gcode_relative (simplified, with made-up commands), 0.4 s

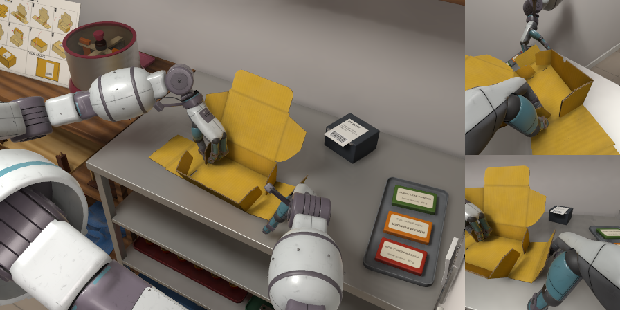R 661 -301 36, -6 50 -86, 100 5 -4, 69, tips 21 -2 154, 21 121 154, 9 54 93. L 730 9 23, -2 3 -100, -6 100 3, 0, tips 22 -49 152, 26 -66 154, 6 -65 152. Base. Camera -144 -808 1085, 58 48 -66, 63 -78 -2

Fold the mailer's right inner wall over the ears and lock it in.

T1 G91 G1 X-0.5 Y20.7 Z32.9 A-1.6 B-1.8 C-1.1 S70.0
T1 M100 (index) 0.3 -1.3 0.3
